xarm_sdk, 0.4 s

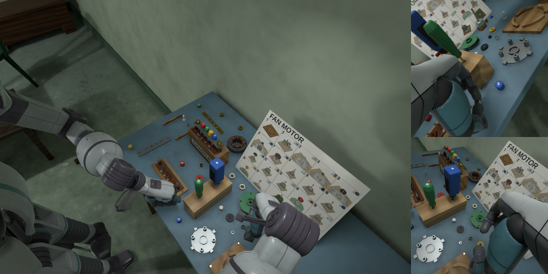R 535 -384 228, -30 7 -95, 76 62 -20, 15, tips 24 33 133, 26 83 135, 8 54 93. L 376 -108 49, 1 0 -100, -91 42 -1, 0, tips 24 -43 133, 28 -71 135, 9 -54 87. Base. Camera 286 -554 999, 32 53 -79, 84 -55 -2
right.set_servo_cartesian([534.9, -383.9, 227.8, -168.3, -14.0, 126.1])
right.set_gripper_position(109)
right.move_thumb(24.4, 33.0, 133.3)
right.move_index(25.8, 83.0, 134.9)
right.move_middle(8.2, 54.2, 92.8)
left.set_servo_cartesian([375.8, -108.0, 49.4, -179.3, 0.4, -114.8])
left.set_gripper_position(0)
left.move_thumb(24.4, -43.5, 132.9)
left.move_index(27.7, -70.7, 135.3)
left.move_middle(8.9, -54.3, 87.2)
base.move(0.0, 0.0, 0.0)

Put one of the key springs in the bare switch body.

right.set_servo_cartesian([535.0, -383.9, 228.0, -168.3, -14.0, 126.1])
right.set_gripper_position(110)
right.move_thumb(24.1, 32.2, 132.9)
right.move_index(25.8, 83.2, 135.0)
right.move_middle(9.0, 54.4, 92.6)
left.set_servo_cartesian([417.0, -47.2, 73.0, -177.7, 0.4, -105.0])
left.set_gripper_position(3)
left.move_thumb(24.7, -45.1, 132.4)
left.move_index(28.0, -69.0, 134.6)
left.move_middle(8.9, -54.3, 87.4)
base.move(0.0, -0.1, 0.0)
